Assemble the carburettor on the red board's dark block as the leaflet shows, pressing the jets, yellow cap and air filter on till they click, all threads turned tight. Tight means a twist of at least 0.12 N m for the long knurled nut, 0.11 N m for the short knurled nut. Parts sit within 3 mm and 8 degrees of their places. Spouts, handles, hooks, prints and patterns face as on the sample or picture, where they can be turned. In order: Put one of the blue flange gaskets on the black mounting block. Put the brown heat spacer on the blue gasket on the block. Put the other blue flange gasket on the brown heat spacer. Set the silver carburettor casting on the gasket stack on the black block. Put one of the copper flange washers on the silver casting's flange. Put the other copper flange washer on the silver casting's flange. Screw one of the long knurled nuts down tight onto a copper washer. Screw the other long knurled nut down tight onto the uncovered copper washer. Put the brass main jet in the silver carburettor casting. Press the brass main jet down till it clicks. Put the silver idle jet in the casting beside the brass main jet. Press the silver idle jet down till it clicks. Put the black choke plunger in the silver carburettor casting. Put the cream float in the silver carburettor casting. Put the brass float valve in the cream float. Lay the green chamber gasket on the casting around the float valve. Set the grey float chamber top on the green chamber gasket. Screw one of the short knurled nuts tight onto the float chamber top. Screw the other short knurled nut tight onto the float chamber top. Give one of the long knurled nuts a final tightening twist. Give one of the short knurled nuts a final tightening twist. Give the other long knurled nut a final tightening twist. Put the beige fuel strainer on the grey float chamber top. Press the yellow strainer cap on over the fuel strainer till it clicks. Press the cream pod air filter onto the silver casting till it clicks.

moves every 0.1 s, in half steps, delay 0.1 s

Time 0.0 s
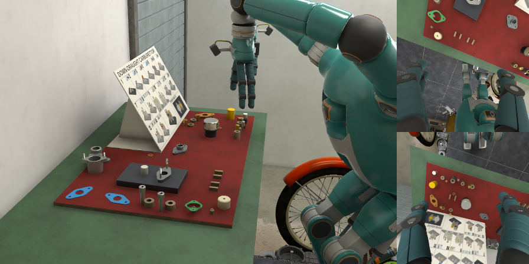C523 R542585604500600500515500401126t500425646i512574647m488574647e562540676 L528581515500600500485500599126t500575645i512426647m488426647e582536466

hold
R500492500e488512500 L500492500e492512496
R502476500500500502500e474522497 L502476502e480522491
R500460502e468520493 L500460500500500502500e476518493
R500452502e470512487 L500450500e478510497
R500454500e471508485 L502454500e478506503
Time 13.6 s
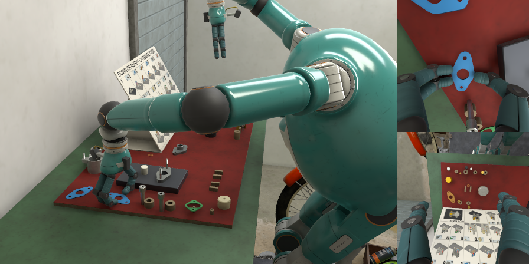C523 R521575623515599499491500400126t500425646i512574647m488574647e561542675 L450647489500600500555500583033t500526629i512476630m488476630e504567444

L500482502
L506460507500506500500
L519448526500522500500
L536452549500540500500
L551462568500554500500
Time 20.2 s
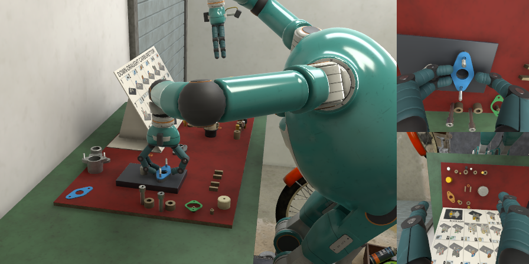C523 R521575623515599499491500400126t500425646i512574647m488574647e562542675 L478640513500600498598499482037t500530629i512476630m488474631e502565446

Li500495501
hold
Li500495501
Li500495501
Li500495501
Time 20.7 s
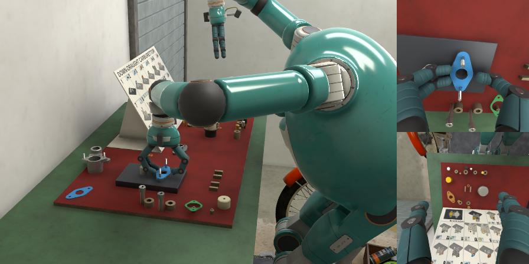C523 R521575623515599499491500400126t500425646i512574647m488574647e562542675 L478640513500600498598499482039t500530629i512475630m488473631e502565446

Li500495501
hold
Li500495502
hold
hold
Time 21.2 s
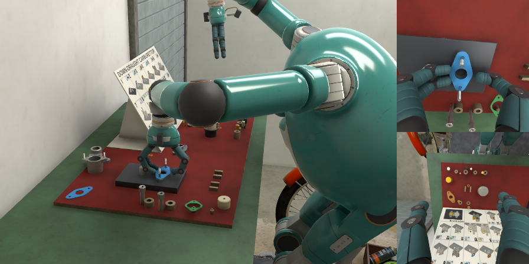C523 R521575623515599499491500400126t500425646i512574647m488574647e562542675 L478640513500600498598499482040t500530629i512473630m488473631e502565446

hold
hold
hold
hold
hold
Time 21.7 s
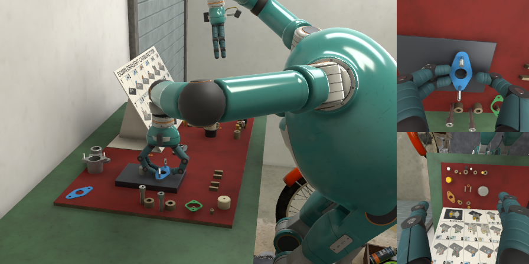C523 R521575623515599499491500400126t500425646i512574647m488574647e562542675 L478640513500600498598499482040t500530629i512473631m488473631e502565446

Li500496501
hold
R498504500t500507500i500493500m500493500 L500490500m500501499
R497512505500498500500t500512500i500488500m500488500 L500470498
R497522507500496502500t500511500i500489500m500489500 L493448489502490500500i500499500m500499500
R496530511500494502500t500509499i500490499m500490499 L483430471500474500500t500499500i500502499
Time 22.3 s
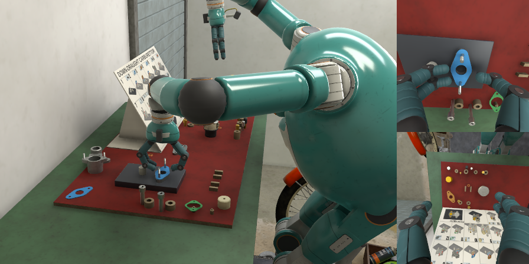C523 R520577623515599499492500400114t500434646i512565647m488565647e562542676 L477636513500600498599499483041t500530629i512469631m488473630e502564446

R493538514500492502500t500507500i500489500m500489500 L474422453500458500500
R492546516501492504500t500506500i500489500m500489500 L467422440500446500500
R492552516499492504500t500506500i500488500m500488500 L461424431500440500500
R492554518499490504500t500506500i500489498m500489498 L461426429500438500500i500501500
R490556519501488504500t500507500i500489494m500489494 L461426429500438500500
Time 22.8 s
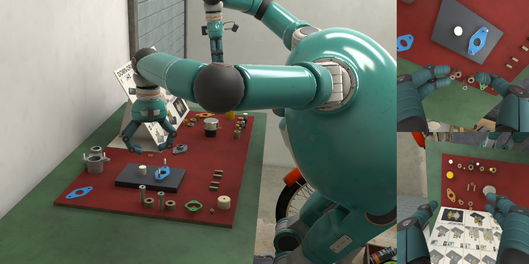C523 R518589628512599500499500400088t500444646i512549647m488549647e565546678 L469615498501600499596500529040t500529629i512471630m488472631e510555438

R490556519501490504500t500508500i500488488m500488488 L461426429500438500500e525466484
R490556519499490504500t500509499i500488486m500488486 L461424431500438500500e520468489
R491556521499490504500t500509495i500496493m500496493 L461424431500438500500
R491556521499490504500t500509491i500496494m500496494 L461426429500438500500
R490556519499490504500t500509488 L461426429498438500500
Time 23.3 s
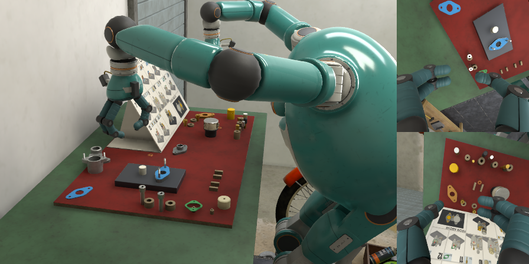C523 R516605633509600501509500400060t500456643i512533633m488533633e569550680 L459594479501600500563499577040t500529629i512472630m488472631e516547433

R490556519499490504500t500508490 L462428435498442500500
R490556519499490504500t500504495 L466436442499448502500
R491556521499490506500t500502496 L474450453499458502500
R491556521501490506500t500502498 L482464467498470500500
R491556521501490504500t500501502i500498500m500498500 L490480482498482500500
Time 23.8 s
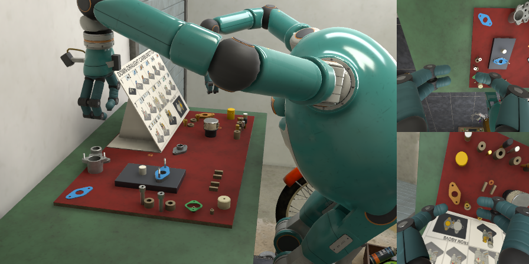C523 R513620638504600501519500402048t500466631i512531630m488531630e571555682 L450577463500600501520499598040t500529629i512472630m488472631e516543435

R490556519499488504500t500499502i500501500m500501500 L494492491
R490554519499488504500t500501498e504508501
R492552518499490504500i500501500m500501500
R491544514499494502500
R494540510499496502500
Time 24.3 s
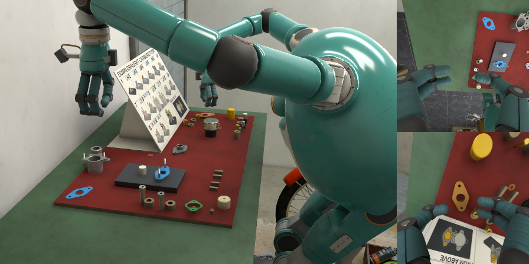C523 R510635644501600500528500404047t500467630i512531630m488531630e572558683 L449576461500600500515500599040t500529629i512472630m488472631e515542437

R497532505
R500522502
R500514500
hold
R500502500500498500500
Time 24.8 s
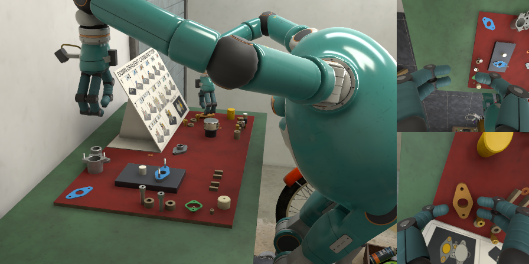C523 R510642644500600500530500404047t500468629i512531630m488531630e571561683 L449576461500600500515500599040t500529629i512472630m488472631e515542437

hold
hold
hold
R498510500
R494520501500498500500
R496522501
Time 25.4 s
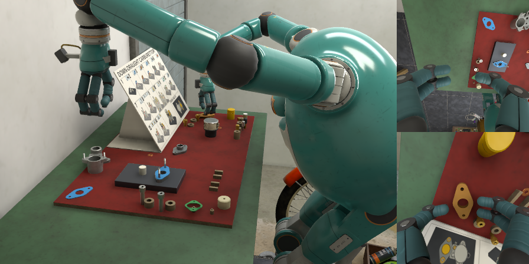C523 R509643645500600500530500405047t500468629i512531630m488531630e571562683 L449576461500600500515500599040t500529629i512472630m488472631e515542436

R498518500
R500512502
hold
R500500500
hold
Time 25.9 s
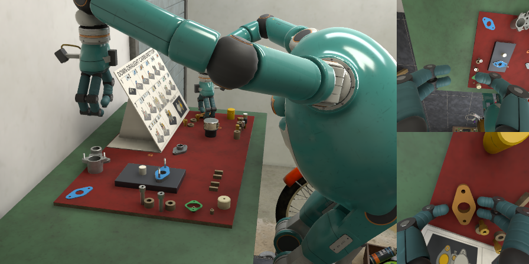C523 R509647645500600500531500405047t500468629i512531630m488531630e570564683 L449576461500600500515500599040t500529629i512472630m488472631e515542436

hold
R500504500
R500508500
R500510500
R500510500
R500500500
hold
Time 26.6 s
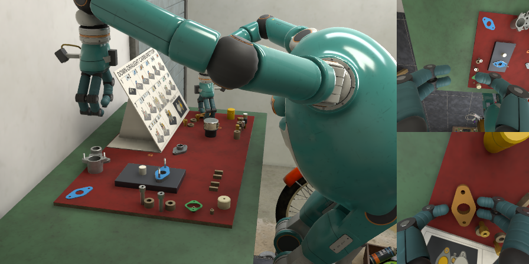C523 R509648645500600500531500405046t500468629i512531630m488531630e570564683 L449576461500600500515500599040t500529629i512472630m488472631e515542437

hold
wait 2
Ri500500501
Rt500504500i500495500m500495500
hold
Rt500506500i500495500
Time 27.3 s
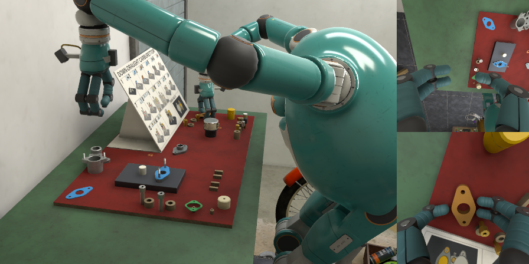C523 R509648645500600500531500405043t500469629i512530630m488529630e570564683 L449576461500600500515500599040t500529629i512472630m488472631e515542436

Rt500501500i500499500m500500501
Rt500503500i500499500m500499500
Rt500503499i500498499m500498499
Rt500504499
Ri500497499m500497499
hold
R500502500
hold
Rm500497500
Rt500503499
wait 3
R500482500
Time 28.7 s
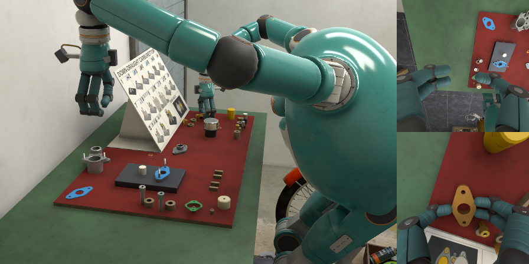C523 R509648645500600500531500405035t500474629i512526630m488526630e570564683 L449576461500600500515500599040t500529629i512472630m488472631e515542436

R500458500
R497430497500502500500
R497414488500506500500
R491420461500518500500
R484440434500532500500
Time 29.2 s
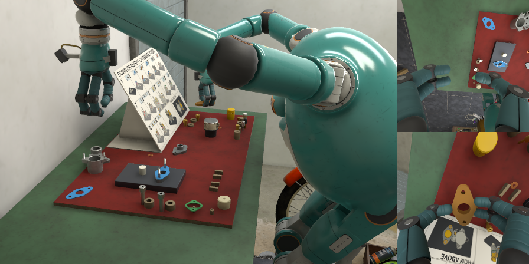C523 R508632643499600500528500404035t500474629i512526630m488526631e572559683 L449576461500600500515500599040t500529629i512472630m488472631e515542437

R477466411500540500500
R474490401500544500500e418518468
R473500397500548500500e412520459
R474500399500548500500e415518454
R473500397498548500500e418516448
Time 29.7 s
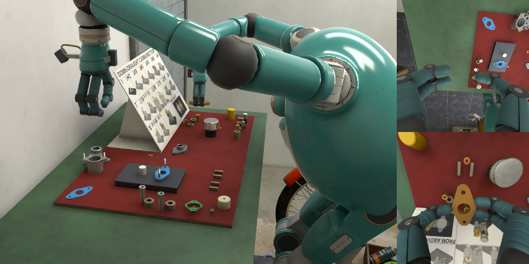C523 R502626617500600500488500401035t500474629i512526630m488526631e554562676 L449576461500600500515500599040t500529629i512472630m488472631e515542437

R473502397498550500500
R474500399498548500500
R476500399498548500500
R475500397498548500500
R473500397500548500500e437506416
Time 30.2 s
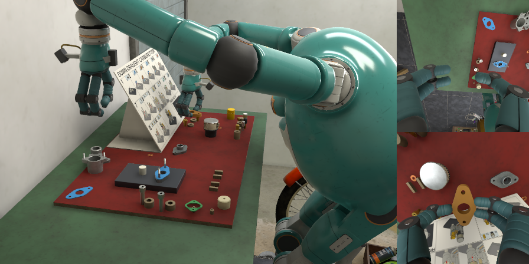C523 R496626589500600500446500416035t500474629i512526630m488526631e533567659 L449576461500600500515500599040t500529629i512472630m488472631e515542437

R473500397500548500500e442502411
R476500399498548500500e450502409
R476500399498548500500
R474498399498548500500
R473500397498548500500m500496498
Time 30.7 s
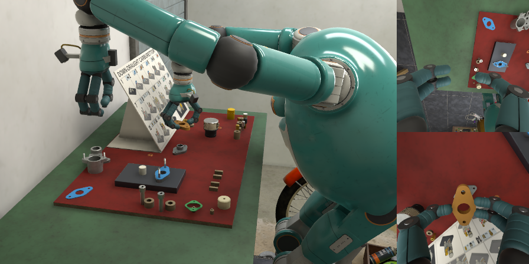C523 R489626561500600500415500448035t500474629i512526630m488526631e517568635 L449576461500600500515500599040t500529629i512472630m488472631e515542437

R473502397500548500500
R474500399500548500500
R475500397499548502500e491494391
R473498397499548502500e501490391
R474500399498546500500
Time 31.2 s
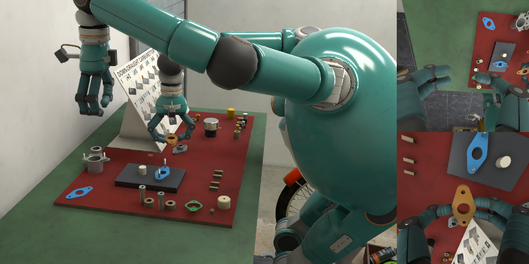C523 R482626533501600500400501491035t500474629i512526630m488526630e512568606 L449576461500600500515500599040t500529629i512472630m488472631e515542437

R476502407498542500500
R480506423499536502500
R488518451499522502500
R495528481500508502500
R498520499500502500500
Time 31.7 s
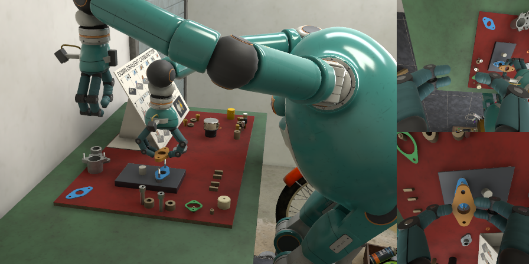C523 R478629513500600500402500522035t500474629i512526630m488526630e516569579 L449576461500600500515500599040t500529629i512472630m488472631e515542436

R498506500
hold
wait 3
R500502500
R502506500500496502500
R503508497500494502500
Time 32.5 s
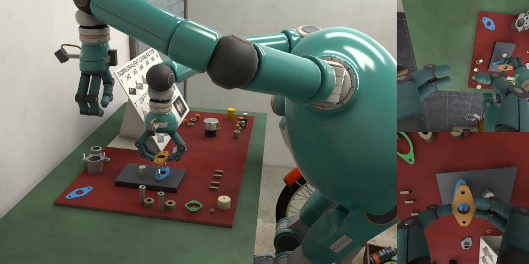C523 R478631513500600500402500522035t500474629i512526630m488526630e517570578 L449576461500600500515500599040t500529629i512472630m488472631e515542436

R503508497500492500500
R503508497
R502510500
R500510500
R500512500
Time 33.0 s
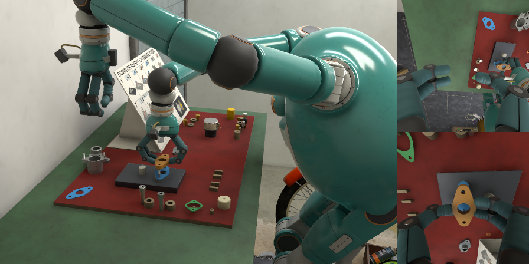C523 R478633513500600500401500517035t500474629i512526630m488526630e517572578 L449576461500600500515500599040t500529629i512472630m488472631e515542436

R500512500
R500510502
R500510500
R500510500
R500510500
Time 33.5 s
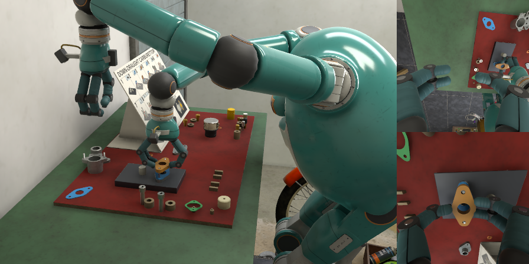C523 R478636513500600500402500517035t500474629i512526630m488526630e517573578 L449576461500600500515500599040t500529629i512472630m488472631e515542436

R500510500
R500512500
R500512500
R500510500
R500510500
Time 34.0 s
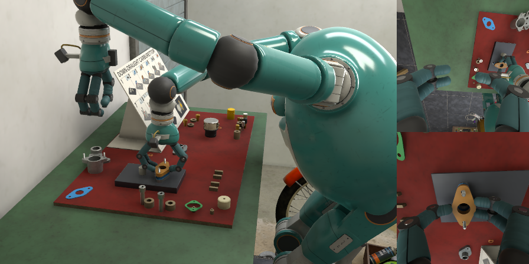C523 R478639513500600500402500517035t500474629i512526630m488526630e517575578 L449576461500600500515500599040t500529629i512472630m488472631e515542436

R500508500
hold
hold
R500502500t500502500i500499501m500498500
Rt500501500i500499500m500499500
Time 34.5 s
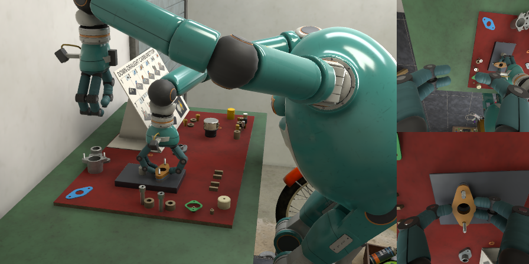C523 R478640513500600500402500517035t500474629i512526630m488526630e517576578 L449576461500600500515500599040t500529629i512472630m488472631e515542436

Rt500499500i500501500m500501500
Rt500498500i500502500m500502500
Rt500497500i500503500m500503500
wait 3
Rm500502500
hold
Rm500503500
Ri500500499
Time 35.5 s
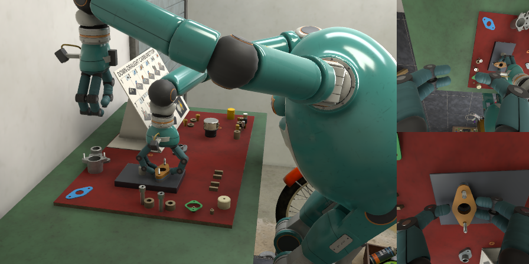C523 R478640513499600500402499517041t500470629i512529630m488528629e517576578 L449576461500600500515500599040t500529629i512472630m488472631e515542436

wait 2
Rm500502501
R500490500 L497506503500498500500t500501500i500499500m500499500
R500470500m500502501 L492520510500492500500
R501448514i500500501m500500501e489466521 L485538522500484500500
R503436540t500499500e480458554 L477558532500474500500
R506438570m500499500 L470572540500468500500
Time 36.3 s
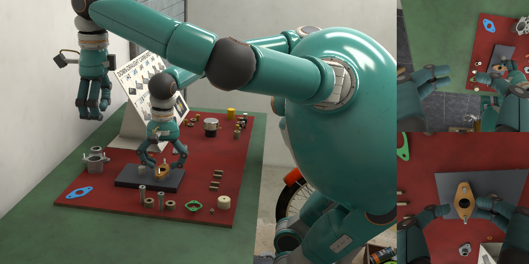C523 R478634514500600500401500517042t500470629i512529629m488530630e516572580 L447580463500600500509500600041t500530629i512471630m488471631e513543437

R508452593 L467578545500466500500
R510466604 L466580547500466500500
R511472606 L466582547500464500500
R511470606e505482606 L466582545500464502500
R510470604 L467582545500464502500
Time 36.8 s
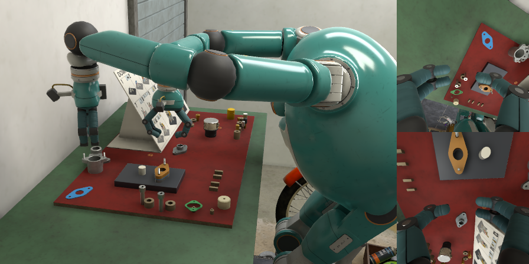C523 R480622538499600499402499517042t500470629i512529630m488529630e512567608 L439601475500600499477501597041t500530629i512471630m488471631e505551445

R509470605502498500500 L467582545502464500500
R510472604 L466582547502464500500
R510470604 L466582547500464502500
R509470605 L466582545500464502500
R509470605e540480581 L469578542500466500500
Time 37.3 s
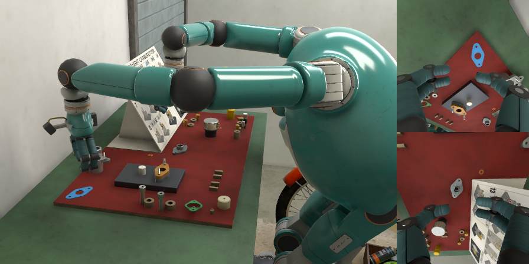C523 R483613567499600500401499517042t500470629i512529630m488529630e518563635 L429623488500600500445500584041t500530629i512471630m488471631e497562457

R510470604e545476578 L470572540500470500500
R510470604 L478562530499478502500
R510470604 L488548517499488502500
R510470604 L497532505
R510470604 L500512500500498500500
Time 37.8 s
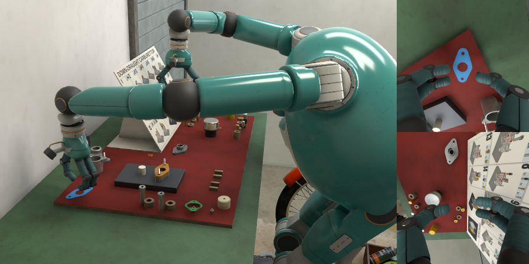C523 R485605596499600499401499517042t500470629i512529630m488529630e531558656 L423642497500600500427500568041t500530629i512471630m488471631e492573472

R509470605 L500502500
R509470605
R510470604502502500500e557478540 L500500500
R510468604
R509468605
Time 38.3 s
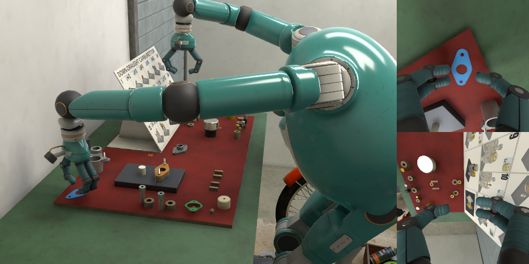C523 R488597625500600499401500517042t500470629i512529630m488529630e547554670 L422643497500600499426500568041t500530629i512471630m488471631e492573472

R509472605
R509470605
R510470604
R510470604
R509468605
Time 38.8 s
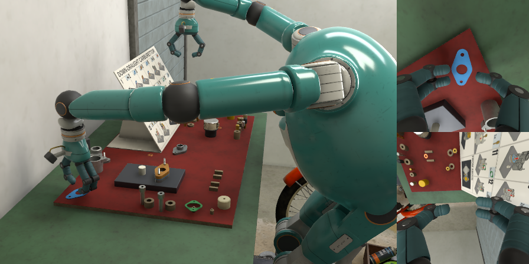C523 R490588654500600499402500517042t500470629i512529630m488529630e560551677 L423643497500600500426500568041t500530629i512471630m488471631e492573472

R509468605
R509470605e513486501
R508472603
R509470599
R507476583
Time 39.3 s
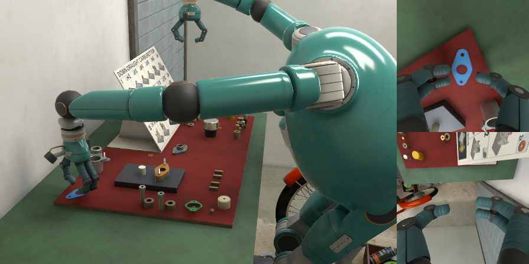C523 R492580683500600499402500517042t500470629i512529630m488529630e563548678 L423643497500600500426500568041t500530629i512471630m488471631e492573472

R504482561
R503490536
R502496516
hold
hold
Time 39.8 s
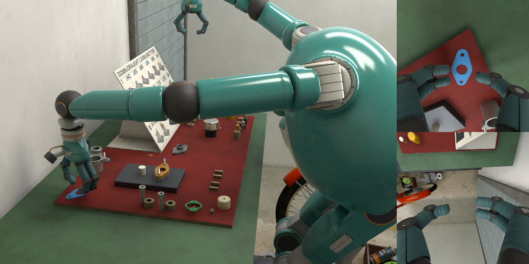C523 R494576697500600499402500517042t500470629i512529630m488529630e561546676 L422643497500600499426500568041t500530629i512471630m488471631e492573472

hold
L500512500
L500524500
L500518500500498500500
L498506499
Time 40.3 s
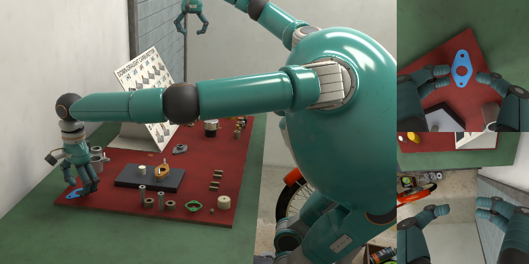C523 R494576697500600500402500517042t500470629i512529630m488529630e561546676 L423646497500600500426500568041t500530629i512471630m488471631e492575473

hold
hold
hold
L500504500
L500508500
L500512500
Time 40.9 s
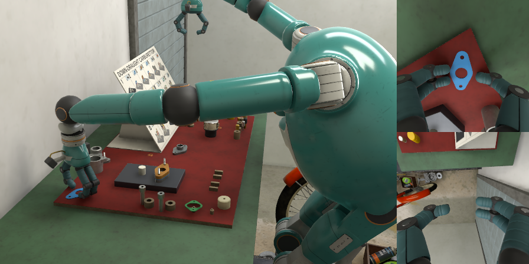C523 R494576697500600500402500517042t500470629i512529630m488529630e561546676 L422647497500600500426500567041t500530629i512471630m488471631e492575474

L500500500
hold
hold
hold
hold
hold
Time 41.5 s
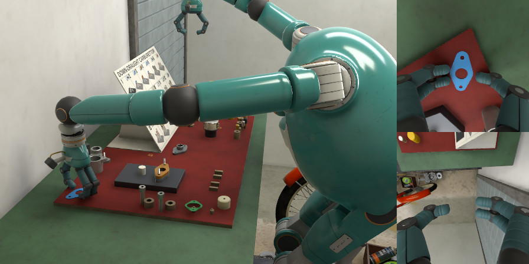C523 R494576697500600500402500517042t500470629i512529630m488529630e561546676 L422647497500600500426500567042t500530629i512471630m488471630e492576474

Lt500495500i500504500m500504500
Lt500494500i500505500m500505500
hold
Li500504500m500504500
Lt500502500i500501500m500501500
Lt500501499
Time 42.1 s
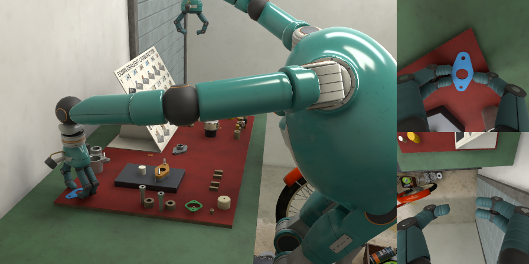C523 R494576697500600500402500517042t500470629i512529630m488529630e561546676 L422647497500600500426500567033t500525630i512475631m488475631e492576474

hold
Lt500498499i500502499m500502499
L500502500
L500500500
Li500502500m500502500
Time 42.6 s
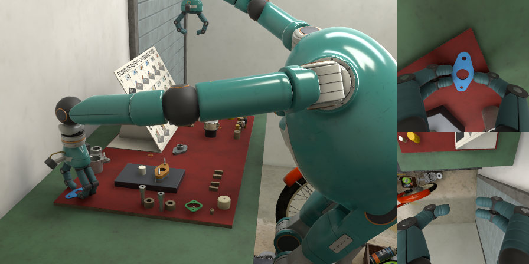C523 R494576697500600500402500517042t500470629i512529630m488529630e561546676 L422647497500600500426500567033t500526629i512476630m488476630e492576474

hold
hold
hold
L502478500
L509456502500498500500
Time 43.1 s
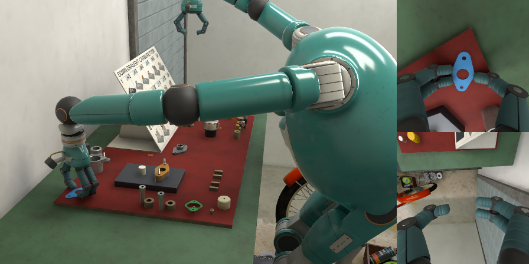C523 R494576697500600500402500517042t500470629i512529630m488529630e561546676 L422647497500600499426500567033t500526629i512476631m488476631e492575474

L531450511500490500500
L560458519500484500500
L583464521500478500500
L599474526500474500500
L605478528501472498500
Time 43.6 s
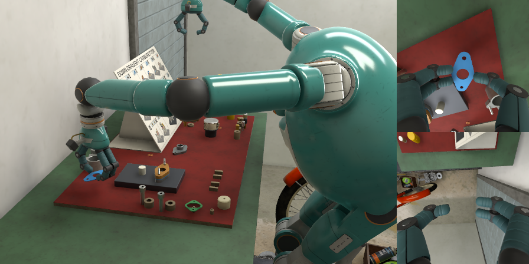C523 R494576697500600500402500517042t500470629i512529630m488529630e561546676 L437635501499600499418500557032t500526629i512476631m488476631e496567460

L606480530501470498500
L604480531501470498500
L606478530501472498500
L602480529500472498500
L593484527500474498500e510478489
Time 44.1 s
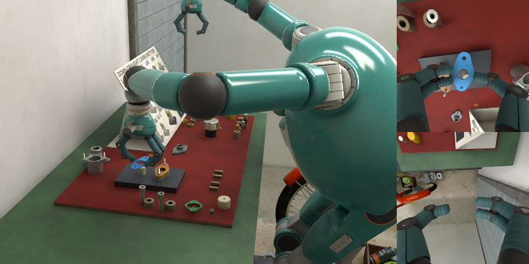C523 R494576697500600500402500517042t500470629i512529630m488529630e561546676 L465630509499600499406499533032t500526629i512476631m488476631e502561447

L566500519501482498500e505490495
L533520511501490498500e500504500
L511526504e497512503
hold
hold
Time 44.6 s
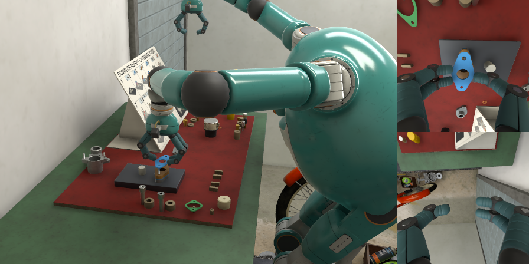C523 R494576697500600500402500517042t500470629i512529630m488529630e561546676 L477632513500600499402500521032t500526629i512476631m488476631e504559445

hold
hold
hold
L500502500500498500500
L499502502500494500500
L497500503500492500500
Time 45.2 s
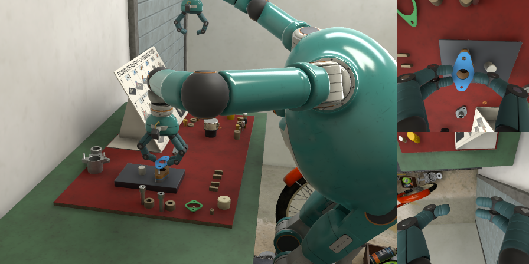C523 R494576697500600500402500517042t500470629i512529630m488529630e561547676 L477632513500600500402500520032t500526629i512476631m488476631e504560445

L497500503500492500500
L497502503
L499506502500498500500
L500510500
L500510500
